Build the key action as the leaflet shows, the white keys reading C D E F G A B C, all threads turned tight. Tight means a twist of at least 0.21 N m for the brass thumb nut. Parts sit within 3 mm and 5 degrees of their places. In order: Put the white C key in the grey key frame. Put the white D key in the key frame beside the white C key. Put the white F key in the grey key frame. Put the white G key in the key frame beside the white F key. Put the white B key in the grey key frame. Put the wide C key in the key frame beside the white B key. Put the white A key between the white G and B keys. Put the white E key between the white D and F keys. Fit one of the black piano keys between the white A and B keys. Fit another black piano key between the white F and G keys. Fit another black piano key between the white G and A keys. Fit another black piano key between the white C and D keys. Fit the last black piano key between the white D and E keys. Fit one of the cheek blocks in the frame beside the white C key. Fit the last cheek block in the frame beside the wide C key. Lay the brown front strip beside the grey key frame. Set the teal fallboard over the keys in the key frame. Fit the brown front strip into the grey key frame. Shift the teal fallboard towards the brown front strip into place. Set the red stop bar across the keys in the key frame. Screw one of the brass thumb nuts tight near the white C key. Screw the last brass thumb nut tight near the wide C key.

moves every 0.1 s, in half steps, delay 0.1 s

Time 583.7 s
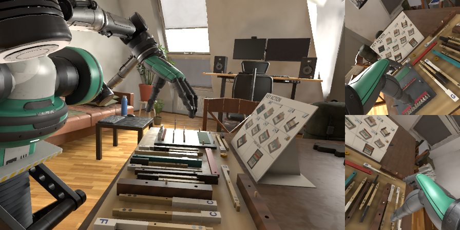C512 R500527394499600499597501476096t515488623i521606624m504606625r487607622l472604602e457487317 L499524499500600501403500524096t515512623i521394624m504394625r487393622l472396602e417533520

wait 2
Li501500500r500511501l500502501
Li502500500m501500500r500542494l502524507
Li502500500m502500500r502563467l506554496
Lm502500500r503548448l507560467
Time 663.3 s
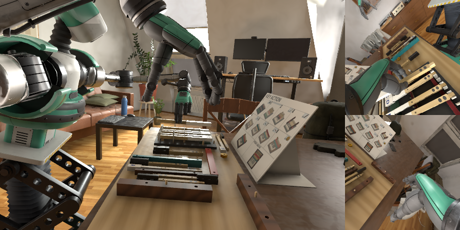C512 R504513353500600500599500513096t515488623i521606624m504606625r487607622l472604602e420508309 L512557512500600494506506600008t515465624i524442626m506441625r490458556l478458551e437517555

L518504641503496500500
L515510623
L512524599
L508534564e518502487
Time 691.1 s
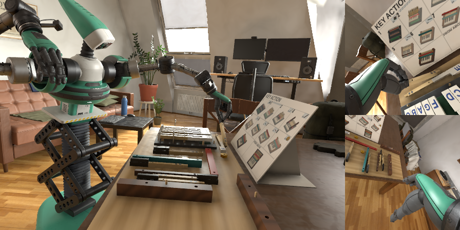C512 R411513419500600500584500446096t515488623i521606624m504606625r487607622l472604602e318508439 L565555527505600499400505503003t516463624i523446624m507443625r490459557l478459552e491494599

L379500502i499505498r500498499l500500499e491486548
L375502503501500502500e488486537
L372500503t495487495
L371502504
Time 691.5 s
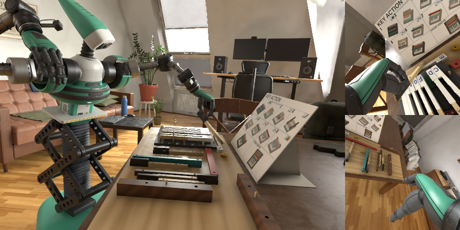C512 R411513419500600500584500446096t515488623i521606624m504606625r487607622l472604602e318508439 L543554527506600499400506503000t520460623i523447624m506445624r490457556l478458551e489490608

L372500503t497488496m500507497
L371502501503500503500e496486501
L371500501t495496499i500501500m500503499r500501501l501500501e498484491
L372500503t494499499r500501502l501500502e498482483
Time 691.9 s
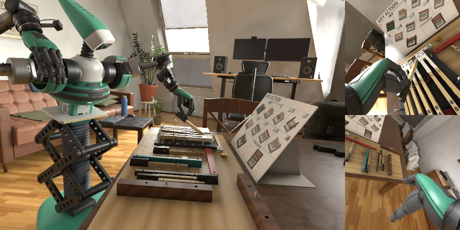C512 R411513419500600500584500446096t515488623i521606624m504606625r487607622l472604602e318508439 L517554527506600499400506503000t522458623i523447624m506445625r490457556l478459551e487489612

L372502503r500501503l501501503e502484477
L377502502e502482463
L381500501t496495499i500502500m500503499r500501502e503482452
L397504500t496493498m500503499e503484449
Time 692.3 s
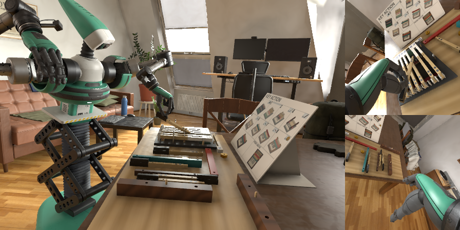C512 R411513419500600500584500446096t515488623i521606624m504606625r487607622l472604602e318508439 L492554527506600499400506503000t520462623i523447624m506445624r490458559l479459554e487485607

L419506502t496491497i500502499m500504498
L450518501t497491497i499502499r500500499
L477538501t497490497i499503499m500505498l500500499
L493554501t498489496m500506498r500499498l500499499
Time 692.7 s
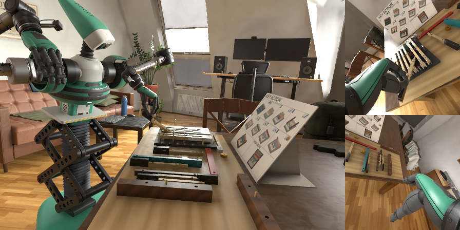C512 R411513419500600500584500446096t515488623i521606624m504606625r487607622l472604602e318508439 L476555527506600500400506503000t519461624i523449624m506445624r490459560l479460554e488483599

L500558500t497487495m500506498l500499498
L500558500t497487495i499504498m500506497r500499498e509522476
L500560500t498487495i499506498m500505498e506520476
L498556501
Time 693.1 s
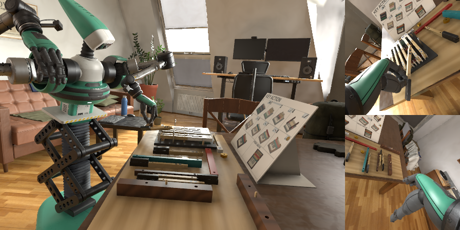C512 R411513419500600500584500446096t515488623i521606624m504606625r487607622l472604602e318508439 L475567527505600500400505503000t517457622i523447625m506450623r490458557l478459552e490488594

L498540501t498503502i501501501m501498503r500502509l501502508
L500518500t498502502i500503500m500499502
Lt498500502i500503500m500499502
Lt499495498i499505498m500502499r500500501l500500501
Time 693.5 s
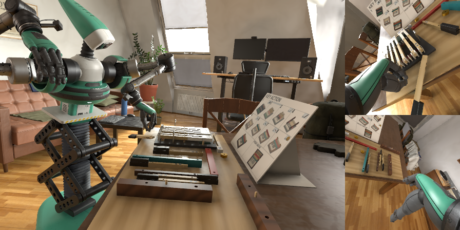C512 R411513419500600500584500446096t515488623i521606624m504606625r487607622l472604602e318508439 L475575527505600500400505503000t516459624i524447626m506450625r490459564l479461558e491492591

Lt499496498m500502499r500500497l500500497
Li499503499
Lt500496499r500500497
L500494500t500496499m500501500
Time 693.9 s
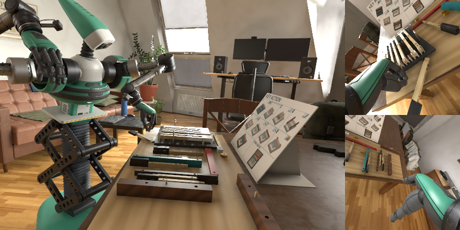C512 R411513419500600500584500446096t515488623i521606624m504606625r487607622l472604602e318508439 L475575527505600500400505503000t516458624i524449625m506450625r490459563l479461557e491492591

L500474500t499502500i500497500m500495501r500500501
L500450497500504500500t499510500i501489500m500487500r500500502l500500502
L505422488500518500500t499514500i501485501m500487500r500500503
L510416475500536500500t500512500i500488500m500488500e485458556
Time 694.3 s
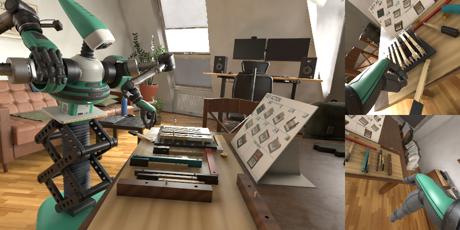C512 R411513419500600500584500446096t515488623i521606624m504606625r487607622l472604602e318508439 L475570527505600500400505504001t515461624i524445626m506445625r490460563l479461557e491490593

L515440463500558500500r500500502l500500502e485474559
L517474456501570502500e492500558
L517494453501578502500e495514555
L517500456498580501500e493518556
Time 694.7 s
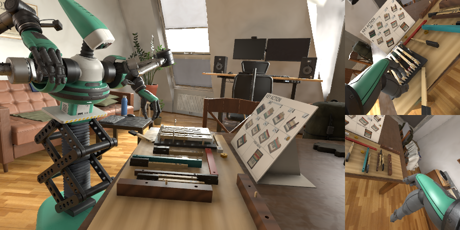C512 R411513419500600500584500446096t515488623i521606624m504606625r487607622l472604602e318508439 L478558520504600499408504538025t515473624i524434626m506433625r490460566l478461560e488485604

L513500460497580503500e492516552
L509502465498580501500e494516542
L508500472498580501500
L503500479498580501500
